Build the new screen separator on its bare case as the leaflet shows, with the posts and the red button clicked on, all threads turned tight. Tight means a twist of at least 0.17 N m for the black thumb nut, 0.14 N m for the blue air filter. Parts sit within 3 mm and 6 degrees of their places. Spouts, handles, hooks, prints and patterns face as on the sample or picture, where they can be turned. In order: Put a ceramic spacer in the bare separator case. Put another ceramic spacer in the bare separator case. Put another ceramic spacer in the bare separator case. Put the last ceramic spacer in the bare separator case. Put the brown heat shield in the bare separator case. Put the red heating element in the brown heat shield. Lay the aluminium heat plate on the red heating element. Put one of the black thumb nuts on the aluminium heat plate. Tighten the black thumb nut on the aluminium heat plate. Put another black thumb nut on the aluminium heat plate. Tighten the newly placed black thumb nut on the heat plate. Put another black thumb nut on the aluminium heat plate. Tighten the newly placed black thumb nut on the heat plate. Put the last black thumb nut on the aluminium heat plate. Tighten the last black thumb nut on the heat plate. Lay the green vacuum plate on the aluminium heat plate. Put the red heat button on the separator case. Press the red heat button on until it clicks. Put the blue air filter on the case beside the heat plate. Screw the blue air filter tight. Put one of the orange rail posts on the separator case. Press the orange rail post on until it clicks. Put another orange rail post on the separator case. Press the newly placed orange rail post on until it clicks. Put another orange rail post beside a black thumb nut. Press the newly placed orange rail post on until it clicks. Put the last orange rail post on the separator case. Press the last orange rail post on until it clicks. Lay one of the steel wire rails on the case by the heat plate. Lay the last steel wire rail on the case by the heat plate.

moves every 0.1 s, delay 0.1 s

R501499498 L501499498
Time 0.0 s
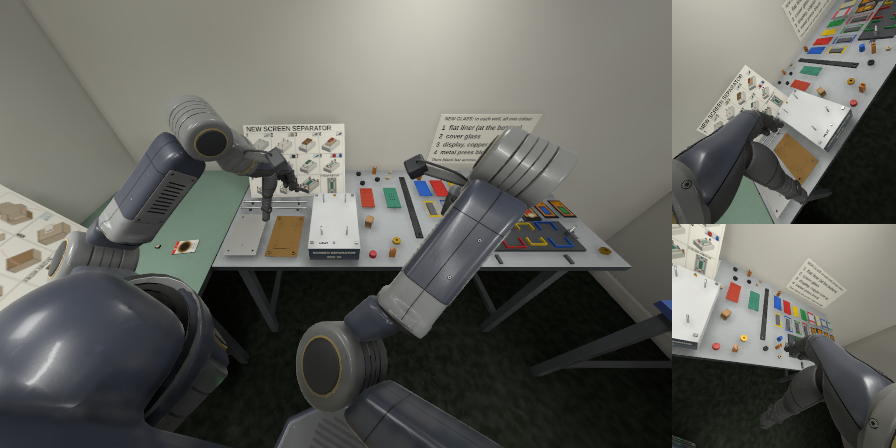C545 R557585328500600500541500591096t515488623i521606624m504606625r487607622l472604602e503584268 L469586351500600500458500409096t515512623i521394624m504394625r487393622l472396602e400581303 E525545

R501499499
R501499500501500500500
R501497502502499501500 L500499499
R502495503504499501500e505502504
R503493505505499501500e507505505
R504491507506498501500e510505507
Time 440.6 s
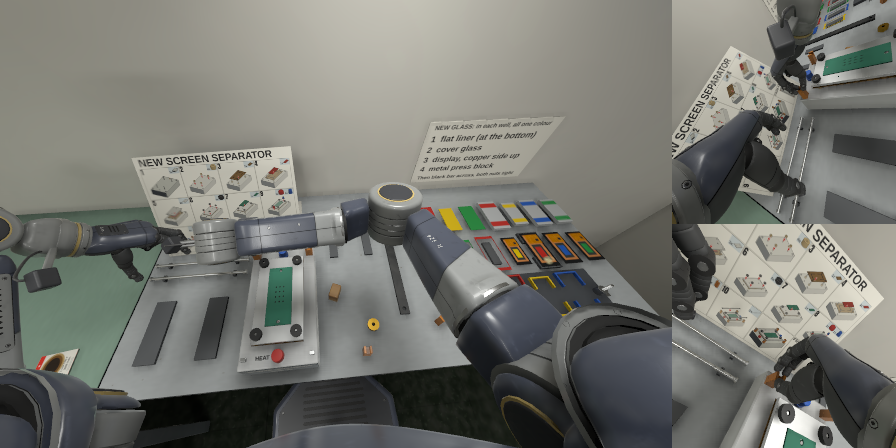C551 R446629327500600501488499599009t515536624i525560627m507560627r490540565l479539559e527579315 L403615310500600500431500428086t515504625i523403626m507403625r490460566l478461560e389606231 E494552

Ri499496499m500496499
Rt501505499i499496498m500496499
Rt501502499i499500498m499500499
Rt501494499i500508498m499509499
R502500498t501492498i500510498m499510498
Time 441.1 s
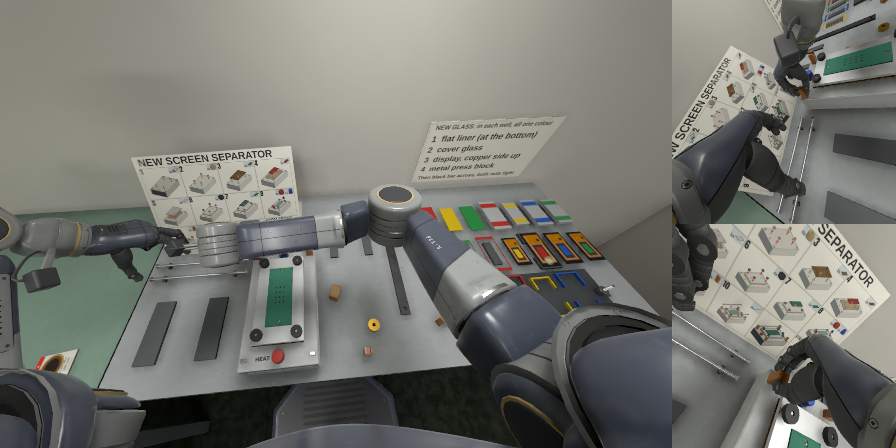C551 R447631327500600501488499599013t515533625i524560625m506560626r490540565l479539559e528580314 L403614310500600500431500428086t515504625i523403626m507403625r490460566l478461560e389606231 E494552

Rt500492499i499509500m500509499
R501498499t500496500i499503501m500503500
Ri500500501
Rt500501501
hold
Rm501499500
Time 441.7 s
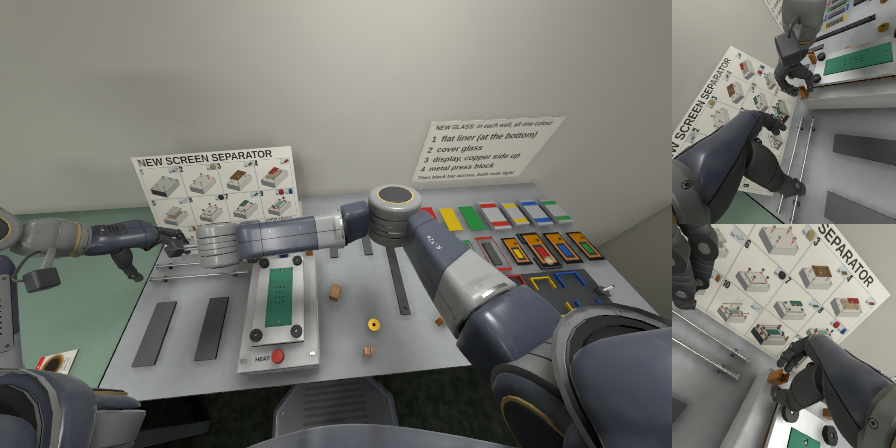C551 R447631326500600501488499599029t515525625i524569625m506569625r490540565l479539559e528580314 L403614310500600500431500428086t515504625i523403626m507403625r490460566l478461560e389606231 E494552

Rt500502500i500498500m501498500
R501499500t500506499
Rt499501499
R501498499t499499500
hold
R501496499
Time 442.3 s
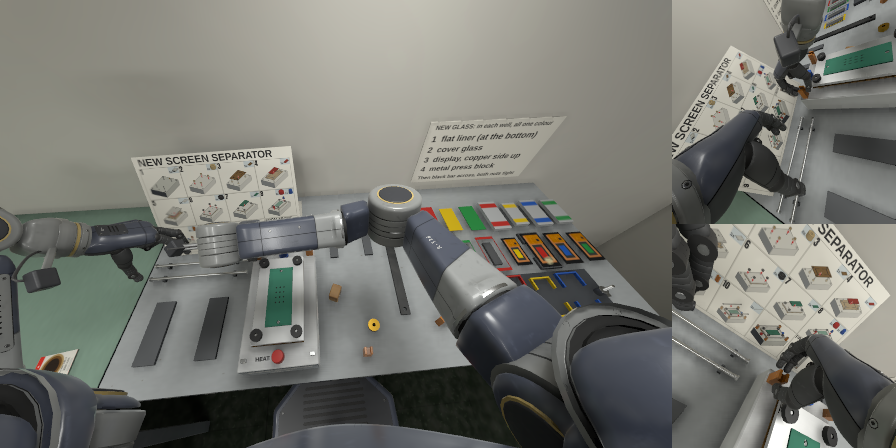C551 R447631326500600501488499599024t515528624i524567625m507567625r490540565l479539559e528580314 L403614310500600500431500428086t515504625i523403626m507403625r490460566l478461560e389606231 E494552

R501493499
R501488499499500501500
R501485500e501490503
R502486500
R502490499
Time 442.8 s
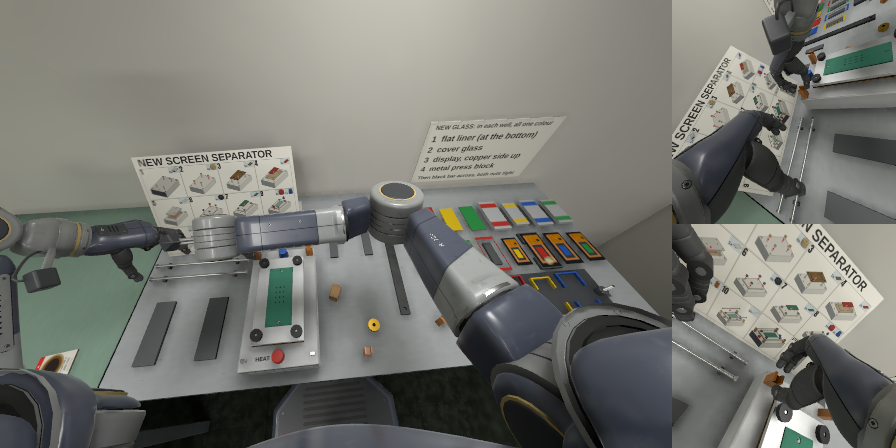C551 R447626327499600500488500599026t515526625i524567625m507567625r490540565l479539559e528577315 L403614310500600500431500428086t515504625i523403626m507403625r490460566l478461560e389606231 E494552

R501494499
hold
hold
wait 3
R502500500
hold
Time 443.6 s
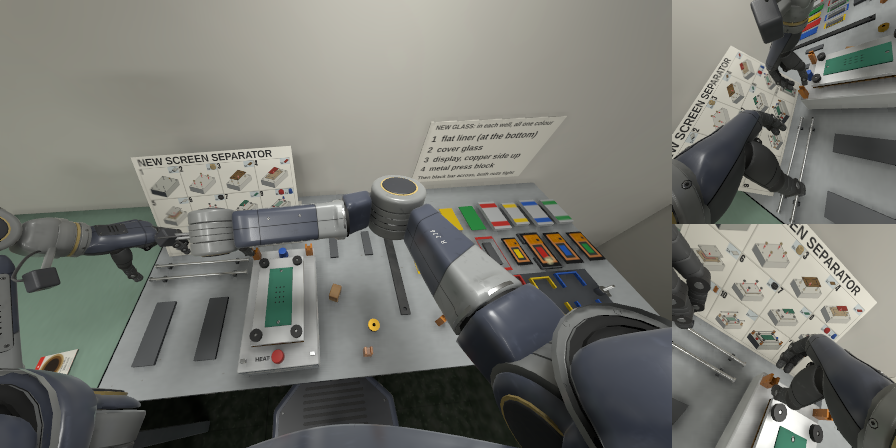C551 R447623327499600500488500599026t515526625i524567625m507567625r490540565l479539559e528576316 L403614310500600500431500428086t515504625i523403626m507403625r490460566l478461560e389606231 E494552

hold
hold
R501500499t500506500i500493500m500492500
Ri500490500m500490500
R501500499t500505500i500495500m499495500
R501500499t500505500i500496500m499496500
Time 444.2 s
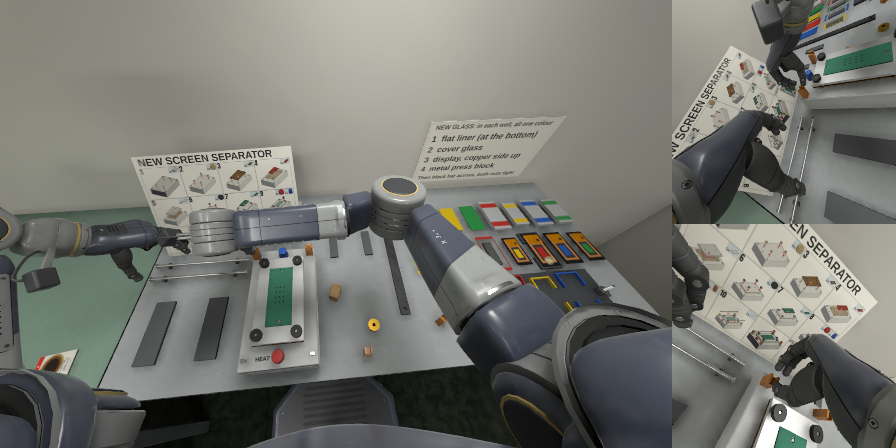C551 R447624327499600500488500599013t515531625i524559625m507559625r490540565l479539559e528576316 L403614310500600500431500428086t515504625i523403626m507403625r490460566l478461560e389606231 E494552

Rt500505500m500498500
R501500499t501505498i499497499m500497499
Rt502516494i498491497m500491496r500500498l500500498
R501500499t500501500i500499500m500499500r500500501l500500501
R501500499i501502501m500502501
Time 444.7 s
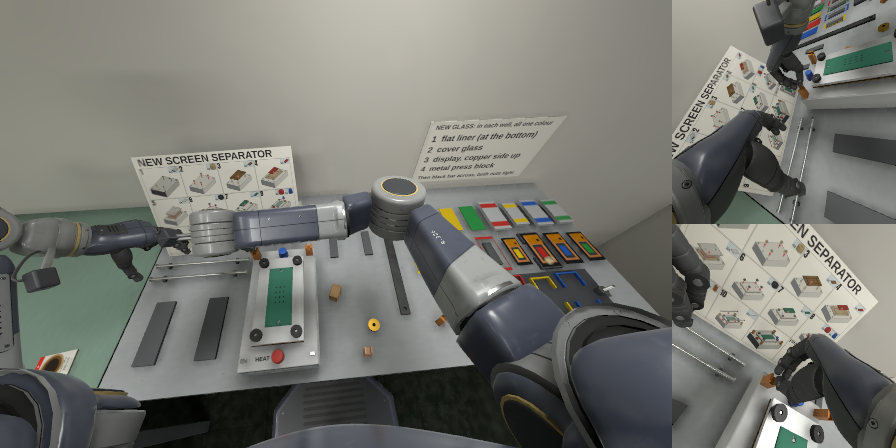C551 R447624327499600500488500599000t516543622i523553624m506553623r490540565l478539558e528576316 L403614310500600500431500428086t515504625i523403626m507403625r490460566l478461560e389606231 E494552

R501501499m500504502
R501502499t500497501
R501504499
R501505499
R501506499
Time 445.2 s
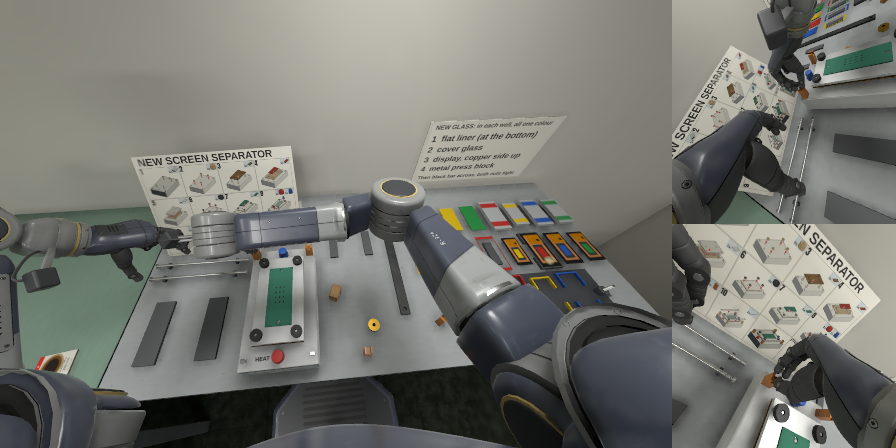C551 R447626327500600500488500599004t515537624i524556625m506557625r490540566l478539560e528577315 L403614310500600500431500428086t515504625i523403626m507403625r490460566l478461560e389606231 E494552

R501506499
R501507499
R502509498
R502511498
R502513498t499500500
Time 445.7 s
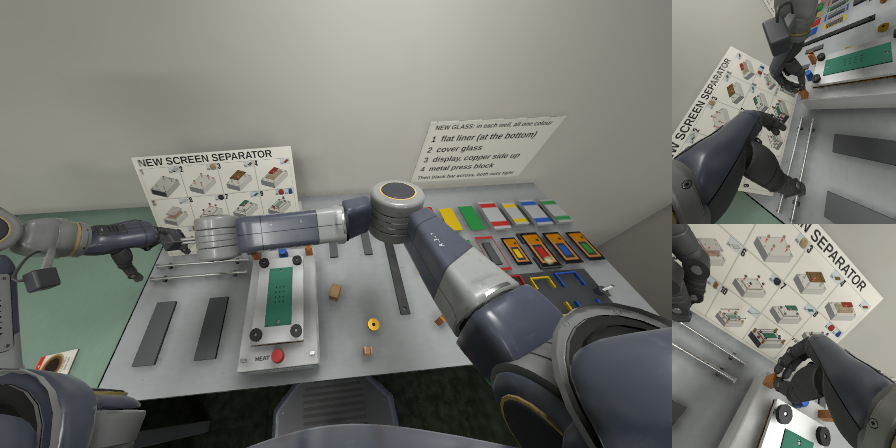C551 R447627327499600501488499599004t516537624i524557625m506556624r490540566l478539560e528578316 L403614310500600500431500428086t515504625i523403626m507403625r490460566l478461560e389606231 E494552

R502515498m500502501
Ri499500501m500502502
Ri499499500m500501501
Rt501506498i499495498m500496498r500500498l501500498
Rt501507498i499493497m500494497r500500497l501500497
Rt502508498
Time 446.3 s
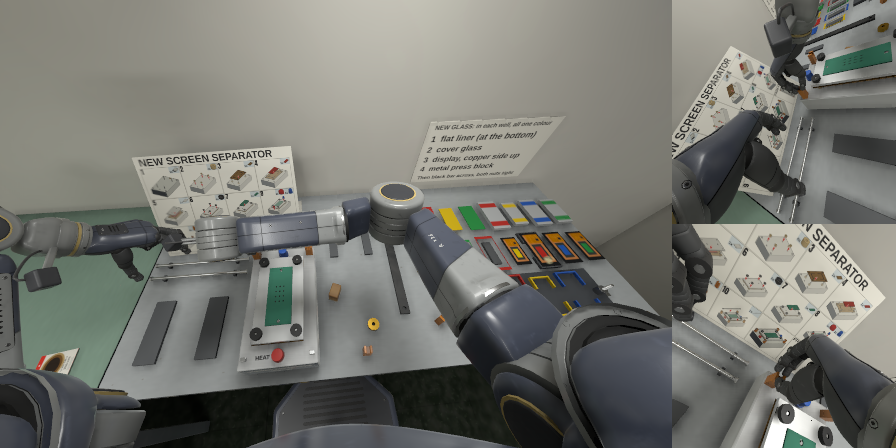C551 R446628328499600500488500599006t515539623i524559626m506559626r490540565l479539559e528579316 L403614310500600500431500428086t515504625i523403626m507403625r490460566l478461560e388606232 E494552

R503509499t501509498i499493498m499493497r500500497l500500497
R503505499t502510497i499492497r500500497
R503498499t501511497m499492497l500501498
R503491499t501512496i498491497m500492496r499501498
R502488499t501513495l500501499e500490502
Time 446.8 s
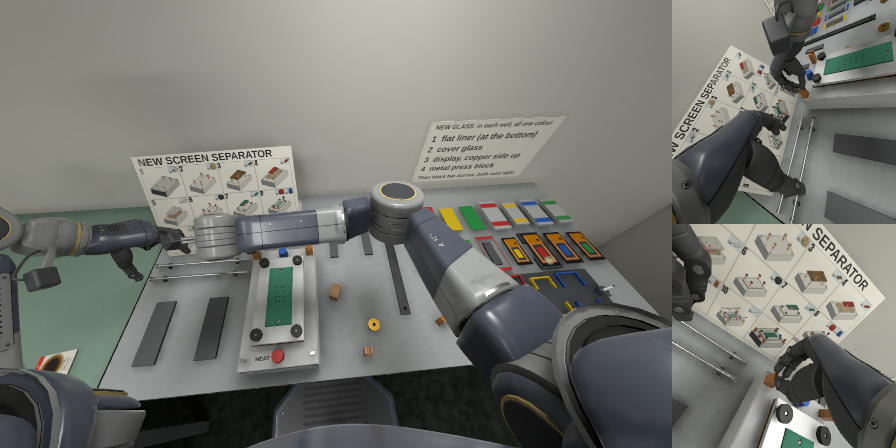C551 R447627327499600499489501599002t516539623i524557625m506557625r491540561l479540555e528578315 L403614310500600500431500428086t515504625i523403626m507403625r490460566l478461560e389606231 E494552

R502488499t501512496r500501498l500501498e500490502
R502493498t500492503i500504502m500504503r500500502l500500502e498497500
Re500500500
Rm500503502
Rr500500502l500500502
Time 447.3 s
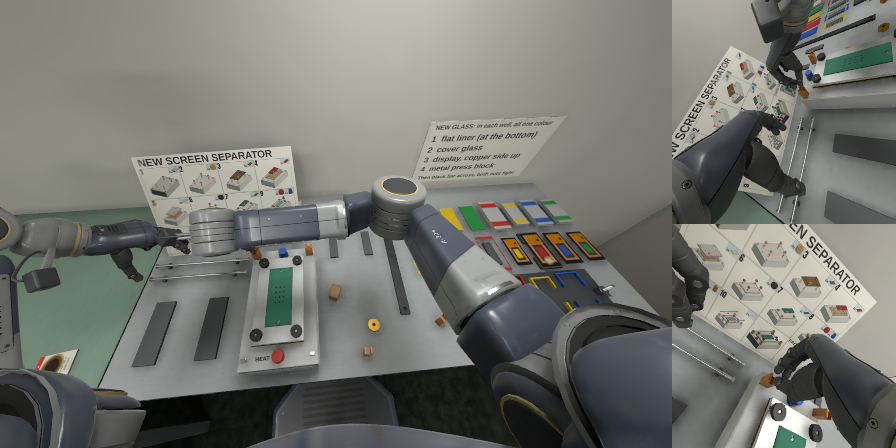C551 R447623327499600500488500599003t515538624i523556626m506557626r490541562l478540556e528576316 L403614310500600500431500428086t515504625i523403626m507403625r490460566l478461560e389606231 E494552

Rt500496500i500503500m500503500r500500502
R501500499t500488500i500511500m500512500r500500502l500500502
R501501499m500511500r500500502
Rr500500502
R501501499l501499501
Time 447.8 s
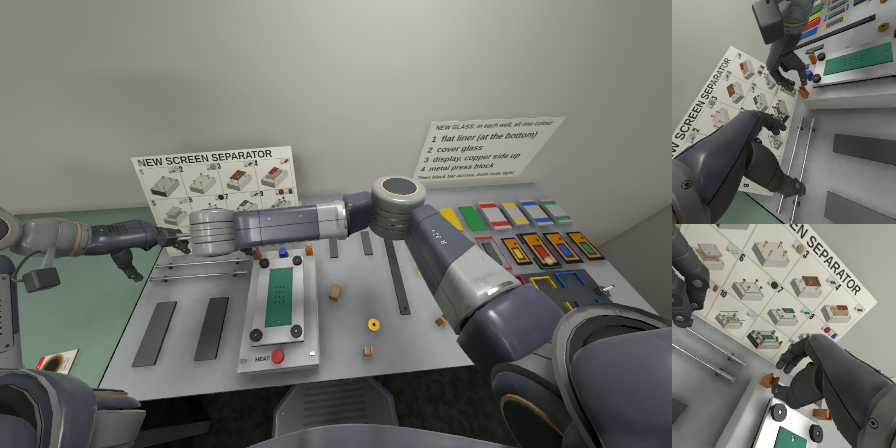C551 R447624327499600500488500599023t515528625i523565626m506566625r490541565l478540559e528576316 L403614310500600500431500428086t515504625i523403626m507403625r490460566l478461560e389606231 E494552

hold
R501501499
R501503500
R501506500
R501509500
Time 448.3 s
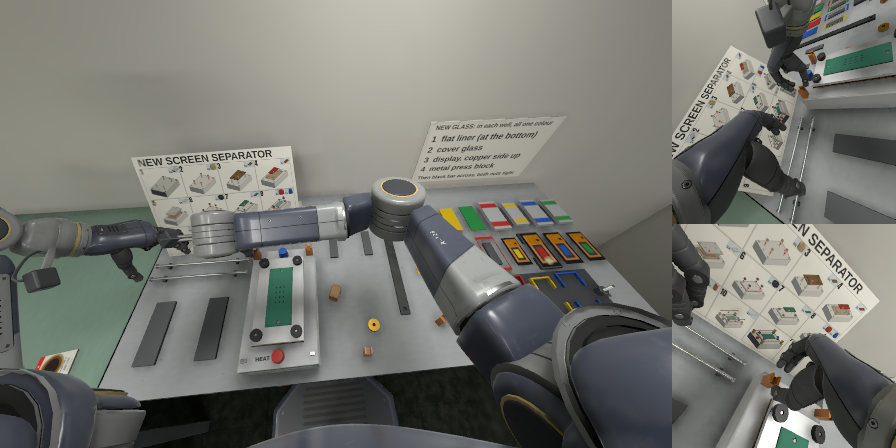C551 R447625327500600500488500599028t515525625i523568626m506568626r490541566l479539560e528577315 L403614310500600500431500428086t515504625i523403626m507403625r490460566l478461560e389606231 E494552

R501510499
R501509499
R501506499
R501503500
hold
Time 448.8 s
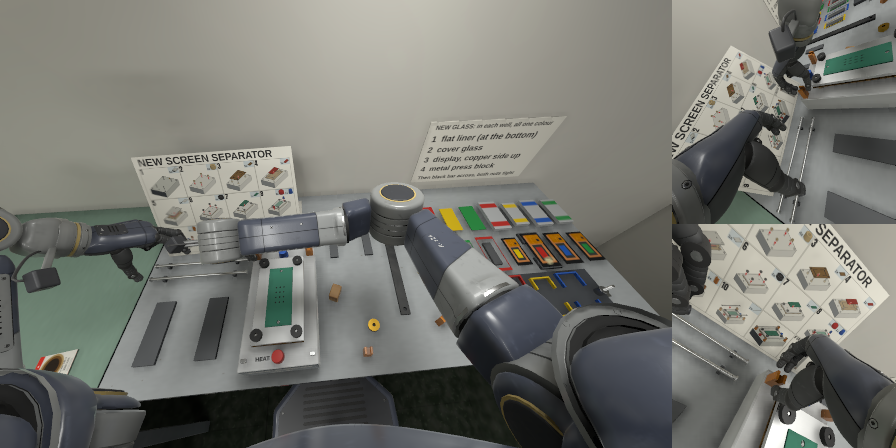C551 R447630327499600500488500599028t515525625i523568626m506568626r490541566l479539560e528579315 L403614310500600500431500428086t515504625i523403626m507403625r490460566l478461560e389606231 E494552

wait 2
Rt500506500i500494500m500495500
hold
Rt500506500i500493500m500494500
Rt500505500i500493500m500494500
R501499499t499500500i500494500m500494500
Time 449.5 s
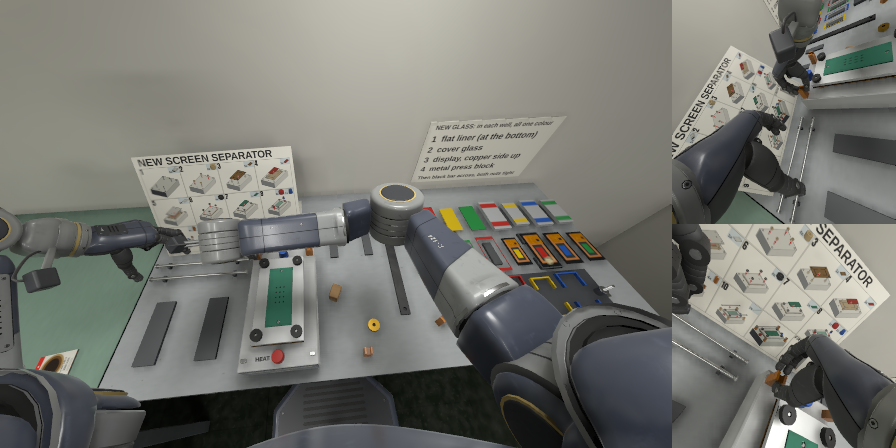C551 R447630327499600500488500599018t515530625i523563626m506564626r490541566l479539560e528579315 L403614310500600500431500428086t515504625i523403626m507403625r490460566l478461560e389606231 E494552

Rt500499500m500495500
Rt500505499i500497499m500499499r500500499l500500499
Rm500501499r500500498l500500498
R501499498t500508498i500497499m500499499r500500497
R501497499t500506499r500500497l500500498
